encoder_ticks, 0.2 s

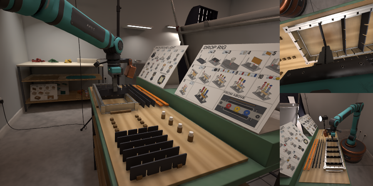R joints -34 6 100 -2 72 44, 613 359 96, 5 -1 -100, 17 98 0, 2. Camera 314 -360 299, 52 81 -27, 85 -53 5
1665,2117,3181,2025,2871,2551,2

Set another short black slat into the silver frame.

1663,2119,3182,2027,2867,2552,0
